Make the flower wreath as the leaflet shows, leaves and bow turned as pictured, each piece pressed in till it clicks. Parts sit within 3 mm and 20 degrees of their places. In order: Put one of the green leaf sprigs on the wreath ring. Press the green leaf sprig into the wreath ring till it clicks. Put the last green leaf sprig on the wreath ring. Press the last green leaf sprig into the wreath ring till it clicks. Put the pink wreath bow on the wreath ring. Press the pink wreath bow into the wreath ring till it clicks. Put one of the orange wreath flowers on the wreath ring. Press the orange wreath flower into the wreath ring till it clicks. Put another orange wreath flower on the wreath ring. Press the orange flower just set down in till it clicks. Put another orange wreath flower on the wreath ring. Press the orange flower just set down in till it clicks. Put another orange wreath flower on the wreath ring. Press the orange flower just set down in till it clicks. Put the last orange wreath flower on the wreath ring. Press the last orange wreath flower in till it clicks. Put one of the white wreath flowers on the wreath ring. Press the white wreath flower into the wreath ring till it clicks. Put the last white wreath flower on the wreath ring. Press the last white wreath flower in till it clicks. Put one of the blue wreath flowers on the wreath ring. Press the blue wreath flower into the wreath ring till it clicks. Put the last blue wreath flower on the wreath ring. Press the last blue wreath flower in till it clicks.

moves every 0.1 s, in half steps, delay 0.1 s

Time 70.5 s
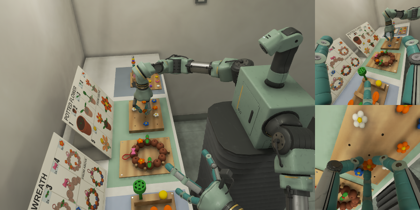C539 R478698483500600500600500509022t500482646i517510646m482510646e521660535 L517643350440507580577477560142t500582647i571459647m429459647e597694302

R520480424500534500500
R522494412500538500500
R523498408500540500500
R523498408498540500500
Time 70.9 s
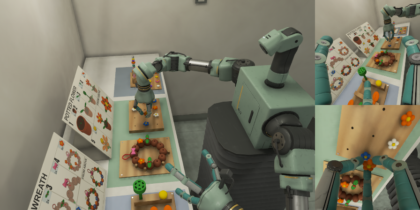C539 R481693470500600500600500490022t500482646i517510646m482510646e516653528 L517643350440507580577477560142t500582647i571459647m429459647e597694302

R525498409498542500500e471488433
R525496408498542500500
R525498407500540500500
R523498406500540500500
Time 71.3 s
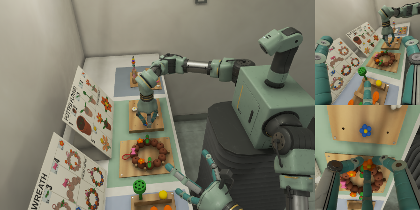C539 R485694450500600500592500461022t500482646i517510646m482510646e509648513 L517643350440507580577477560142t500582647i571459647m429459647e597694302

R523498408500540500500
R523496408498540502500
R523496408498540502500e487486419
R525496409498540500500e489488416
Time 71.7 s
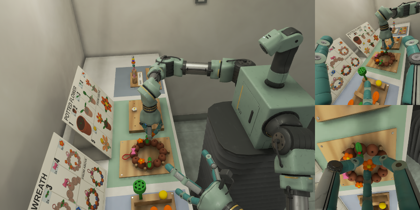C539 R489694434500600501581500441022t500482646i517510646m482510646e506644502 L517643350440507580577477560142t500582647i571459647m429459647e597694302

R524498410500540500500e494488412
R521498418500540500500
R518500430498538500500
R513510451498526500500
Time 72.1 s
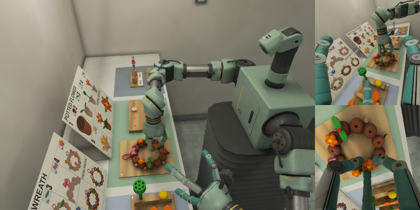C539 R493694415500600501560500420022t500482646i517510646m482510646e504640483 L517643350440507580577477560142t500582647i571459647m429459647e597694302

R510520469
R506516487
R503506494
hold
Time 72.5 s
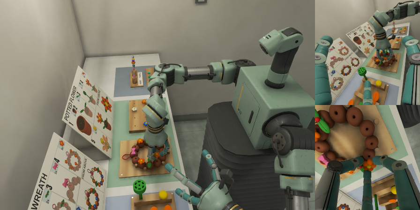C539 R494697409500600500553500415022t500482646i517510646m482510646e505642479 L517643350440507580577477560142t500582647i571459647m429459647e597694302

hold
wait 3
R501498504t500504498m507498497
hold
hold
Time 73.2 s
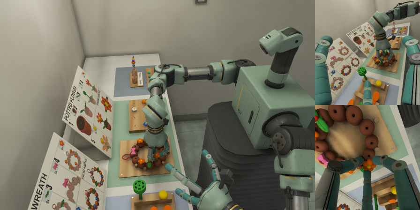C539 R494697409500600500553500415022t500482646i517510646m482510646e505642479 L517643350440507580577477560142t500582647i571459647m429459647e597694302

hold
R503506505
R505512505
R505516505
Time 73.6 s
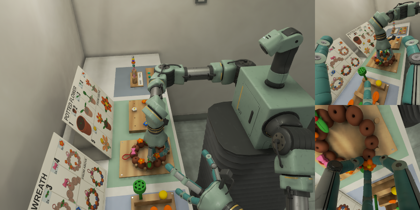C539 R494698410500600500553500415022t500482646i517510646m483510646e505643479 L517643350440507580577477560142t500582647i571459647m429459647e597694302

R504512503
R502510502
R502510502
R502510502
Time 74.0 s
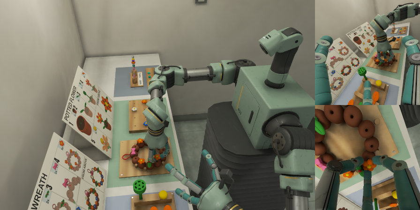C539 R495700410500600500553500415022t500482646i517510646m483510646e505644479 L517643350440507580577477560142t500582647i571459647m429459647e597694302

R502510502
hold
R502500502500500502500
hold
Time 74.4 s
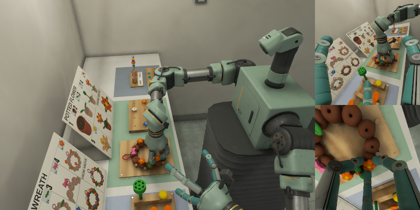C539 R495702410500600500553500415022t500482646i517510646m483510646e505646479 L517643350440507580577477560142t500582647i571459647m429459647e597694302

hold
Rt500503499i495498498m505498498
R502494502t500501500i498499500m502499500
R502486502t500499500i501500500m499500500
R502480502t500498500i502501500m498501500
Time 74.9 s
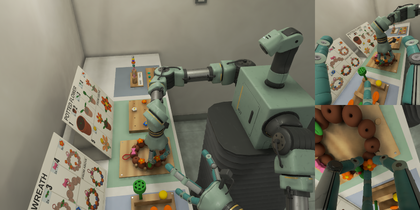C539 R495702410500600500553500415024t500482646i518510647m482511647e505646479 L517643350440507580577477560142t500582647i571459647m429459647e597694302

R504476503t500497500i503502500m497502500
R505478507t500496500i503502500m496502500
R514484518t500493500i504503500m496502500
R520492529
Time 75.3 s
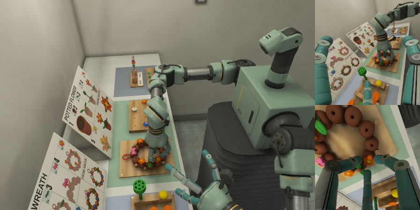C539 R495698410500600500553500415031t500478646i521512647m479512647e505643480 L517643350440507580577477560142t500582647i571459647m429459647e597694302

R521500527
R513506520
R509514509
R503520505
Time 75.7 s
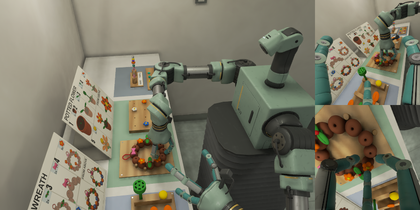C539 R498699414499600500553500415038t500473646i523514647m477513647e504642484 L517643350440507580577477560142t500582647i571459647m429459647e597694302

R502522502
R501526504m499501501
R503524505
Rm498502503
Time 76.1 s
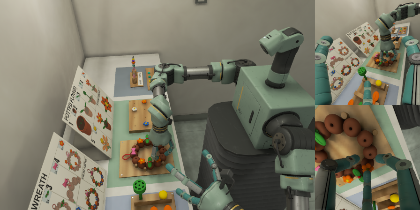C539 R498701414498600499553500415036t500473646i523514647m478512644e504645485 L518643350440507580577477560142t500582647i571459647m429459647e597694302

R503506506m497503504
R503492510m496503505e500500498
R502476531m496504505
R498466556502502498500
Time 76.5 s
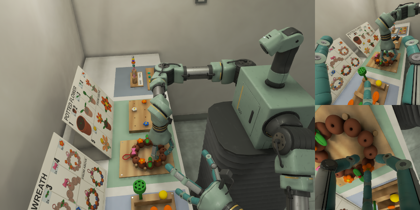C539 R498700415499600499553500415038t500473646i523514647m477514647e504645485 L517643350440507580577477560142t500582647i571459647m429459647e597694302

R496468588502504498500m499500500
R493482612502506500500m502498498
R491494626500506500500
R490498630500506500500e526512617
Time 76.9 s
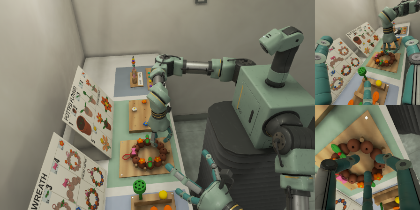C539 R496696435499600500551500414038t500473646i523514647m476514647e506641504 L517643350440507580577477560142t500582647i571459647m429459647e597693303

R491498628500506498500
R491500628
R491498626500506500500
R491498628502506500500
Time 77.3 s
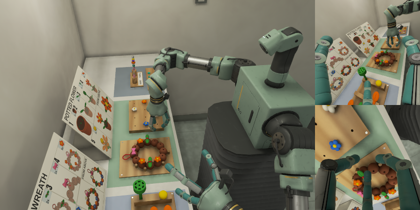C539 R495696456500600500548500412038t500473646i523514647m477514647e512642521 L517643350440507580577477560142t500582647i571459647m429459647e597694303

R491498628502506500500
R491498628502506500500
R491500628500506500500e564516581
R491502626500506500500
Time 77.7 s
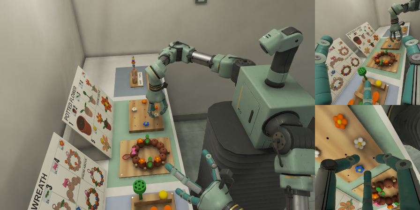C539 R492696483499600500544500410038t500473646i523514647m477514647e526644544 L517643350440507580577477560142t500582647i571459647m429459647e597694303

R492512618
R494524602502504500500
R497538564
R498546530500502500500
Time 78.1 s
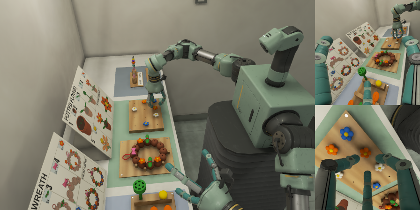C539 R491699501500600500542500409038t500473646i523514647m477514647e535646554 L517643350440507580577477560142t500582647i571459647m429459647e597693303

R501544506
R502534500
R502518500
R502506500
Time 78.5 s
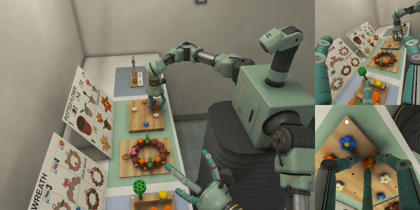C539 R491707503500600500541500409038t500473646i523514647m477514647e538651555 L517643350440507580577477560142t500582647i571459647m429459647e597693303

hold
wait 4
R502496498
hold
hold
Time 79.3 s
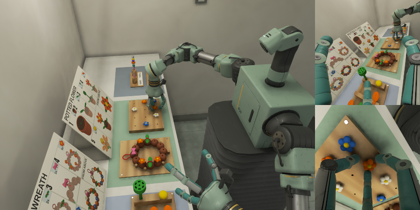C539 R491708503500600500541500409038t500473646i523514647m477514647e538652555 L517643350440507580577477560142t500582647i571459647m429459647e597693303

hold
R500502500t500504501i496497500m504498500
R500504498i495497500m505497500
Rt500505500i495497500
R502502500t500506500i495497500m505497500
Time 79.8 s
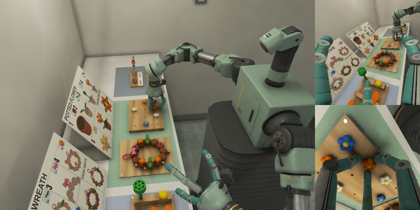C539 R491708502500600500541500409031t500476647i520512647m480512647e537652555 L517643350440507580577477560142t500582647i571459647m429459647e597693303

Rt500506500i495497500m505497500
Rt500506500i495497500m505497500
Rt500503498i496498498m503498498
R502502502t500505497i492496496m507496496
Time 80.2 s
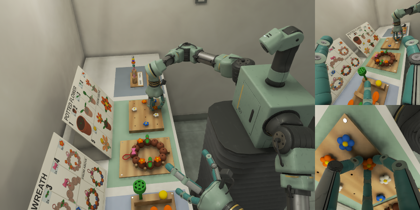C539 R491708502500600500541500409024t500481648i519510648m482510648e537652555 L517643350440507580577477560142t500582647i571459647m429459647e597693303

R502496502
R502488502
R502478500m507497497
R502470500
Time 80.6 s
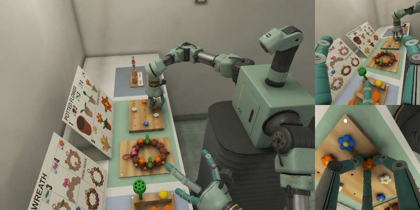C539 R491707502500600500541500409022t500482646i518510647m483509647e537651555 L517643350440507580577477560142t500582647i571459647m429459647e597693303

R502458500
R503448496
R502442472500498500500
R502446442500496500500
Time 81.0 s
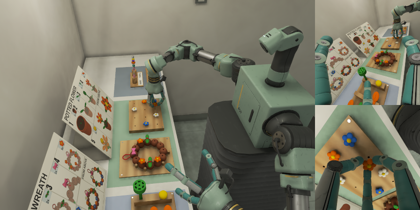C539 R491701502500600500541500409022t500482646i518510647m483509647e537648555 L517643350440507580577477560142t500582647i571459647m429459647e597693303

R502462411502494500500
R503482393500494500500
R504494383500492500500
R504498381500492500500
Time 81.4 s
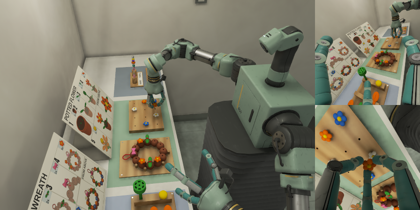C539 R491693488500600500544501410022t500482646i518510647m483509647e528643547 L517643350440507580577477560142t500582647i571459647m429459647e597693303

R504498381500492500500
R502498383498492500500e443504403
R502498383498492500500
R504498385498492500500
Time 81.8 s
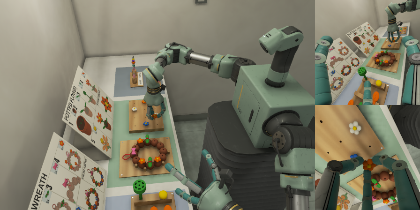C539 R491694462500600500549500413022t500482646i518510647m483509647e514642525 L517643350440507580577477560142t500582647i571459647m429459647e597694302

R503496391500494500500m507498497
R503500404500494500500
R504510430
R501520460
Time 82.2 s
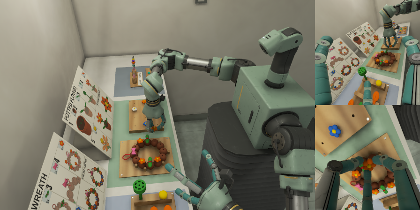C539 R491694442501600501553501415022t500482646i518510647m483510646e507640508 L517643350440507580577477560142t500582647i571459647m429459647e597694302

R502518484498498502500
hold
hold
hold
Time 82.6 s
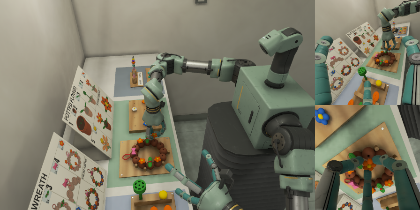C539 R491697438500600500554500416022t500482646i518510647m483510646e507643507 L517643350440507580577477560142t500582647i571459647m429459647e597694302

hold
R501502504
R503506506
R503510506
R503510505
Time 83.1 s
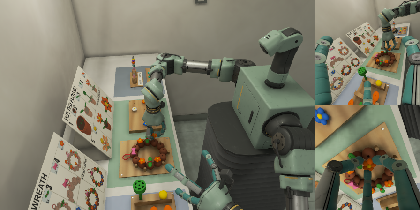C539 R491698439500600500554500416022t500482646i518510647m483510646e507643507 L517643350440507580577477560142t500582647i571459647m429459647e597694302

R502510502
R502508502
R502508502
R502508502
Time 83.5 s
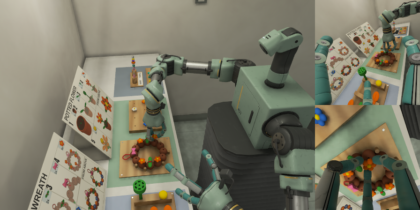C539 R491700439500600500554500416022t500482646i518510647m483510646e507645507 L517643350440507580577477560142t500582647i571459647m429459647e597694302

R502510502
R502510502
hold
hold
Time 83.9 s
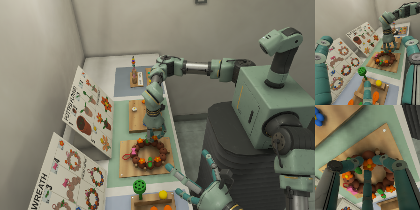C539 R491702439500600500554500416022t500482646i518510647m483510646e507647507 L517643350440507580577477560142t500582647i571459647m429459647e597694302

hold
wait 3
R501498504t500503498i492497496
hold
hold
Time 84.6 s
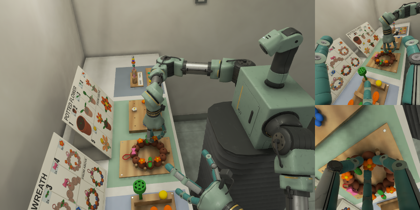C539 R491702439500600500554500416022t500482646i518510647m483510646e507647507 L517643350440507580577477560142t500582647i571459647m429459647e597694302

hold
R504496503t500503499i494498498m505499498
R504494503t500501500i498499500m502499500e499506494
R502486502t500499500i501500500m499500500
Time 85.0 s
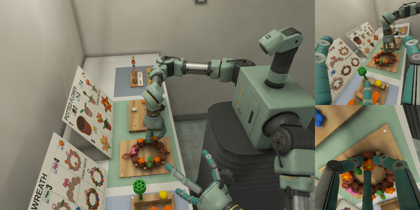C539 R491702439500600500554500416023t500482646i518510646m483510646e507647508 L517643350440507580577477560142t500582647i571459647m429459647e597694302

R502480502t500498500i502501500m498501500
R504476503t500496500i503502500m497502500
R505478507t500495500i503502500m497502500
R512484518t500494500i503502500m496503500
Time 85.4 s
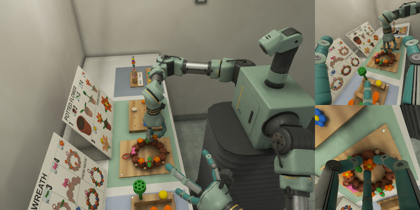C539 R492700439500600500554500416027t500479646i520511647m481511647e507646508 L517643350440507580577477560142t500582647i571459647m429459647e597694302

R520492529
R520500529i502501500
R513508520
R507514509
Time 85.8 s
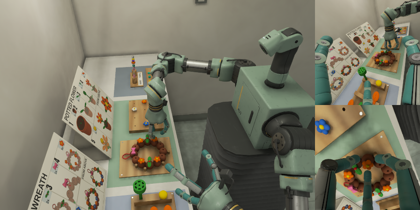C539 R494698444500600500554500416037t500474646i523513647m477514647e508644513 L517643350440507580577477560142t500582647i571459647m429459647e597694302

R503520505t500499501
R504522503
R504526503
R503524505m497501502
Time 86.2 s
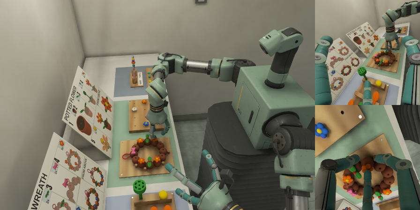C539 R495700444499600499554500416037t500473647i524513647m479512645e509646513 L517643350440507580577477560142t500582647i571459647m429459647e597694302

R501518506m495503504
R501502504m493504505
R501488508m491505506
R494474527502502498500m491505505
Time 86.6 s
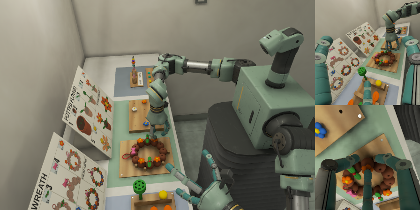C539 R495701444499600499554500416035t500473647i524513647m481511644e509647513 L518643350440507580577477560142t500582647i571459647m429459647e597694302

R487462553502504498500m491504504
R478468584500506500500m497501501e526486564
R475482608500506500500m502498499e535504582
R471496621500506500500m504498498
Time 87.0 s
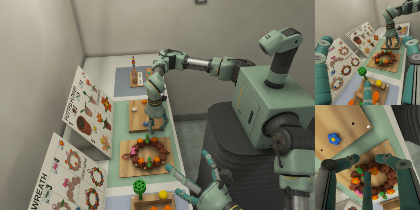C539 R492696452500600500552500415041t500473647i524513647m472516649e511643520 L517643350440507580577477560142t500582647i571459647m429459647e597694302

R467498623500508500500m503498498
R467500623502508500500
R467498623502508500500
R467498623502506500500
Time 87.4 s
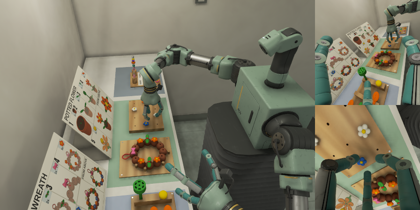C539 R486696475500600500548500412039t500473647i524513647m476514647e520645536 L517643350440507580577477560142t500582647i571459647m429459647e597694302

R467498623500508500500
R469500621500508500500
R470502619500508500500
R471510611502506500500
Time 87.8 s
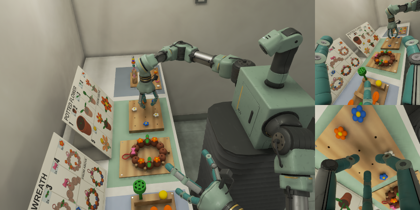C539 R479696501500600500543499410038t500473647i524513647m476514647e531646550 L517643350440507580577477560142t500582647i571459647m429459647e597694302

R475522595502506502500
R486538561
R494548527
R499544506500500500500
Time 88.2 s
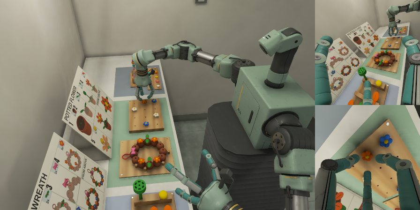C539 R475702516500600500540500408038t500473647i524513647m476514647e535650553 L517643350440507580577477560142t500582647i571459647m429459647e597694302

R502534500
hold
hold
R502498500
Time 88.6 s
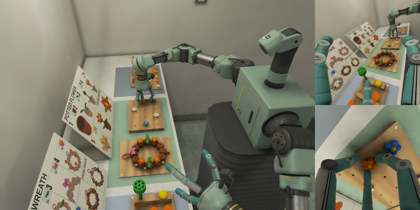C539 R475708517500600500540500408038t500473647i524513647m476514647e535653553 L517643350440507580577477560142t500582647i571459647m429459647e597694302

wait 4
R502498498
hold
hold
hold
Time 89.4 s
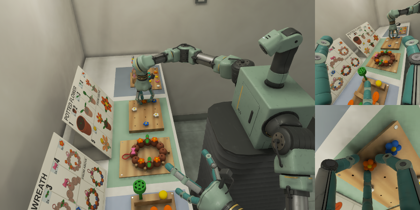C539 R475708517500600500540500408038t500473647i524513647m476514647e535653553 L517643350440507580577477560142t500582647i571459647m429459647e597694302

R502500498t500505500i496498500m504498500
R503502496t500506500i495497500m505497500
Rt500506500m505497500
Rt500506500i495497500m505497500
Rt500506500i495497500m505497500
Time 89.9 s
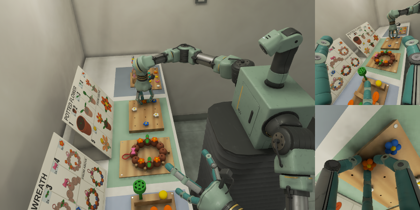C539 R475708516500600500540500408029t500478647i520511647m480511647e535653553 L517643350440507580577477560142t500582647i571459647m429459647e597694302

Rt500506500i495497500m505497500
Rt500503498i496498498m504498498
Rt500505497i492496496m508496496
R502496500
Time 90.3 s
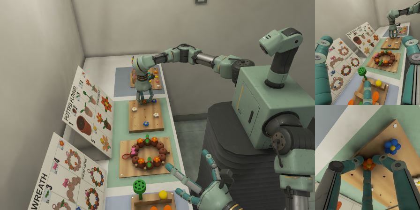C539 R475708516500600500540500408023t500482648i518510648m482510648e535653553 L517643350440507580577477560142t500582647i571459647m429459647e597694302

R502488500
R502476500i493497497m507497497
R502468500
R502456500
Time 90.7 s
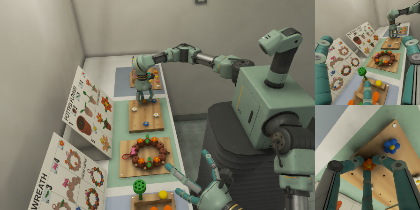C539 R475706516500600500540500408022t500482647i517509647m482509647e535652553 L517643350440507580577477560142t500582647i571459647m429459647e597694302

R503446494
R511442467
R521446432
R532466401500498500500
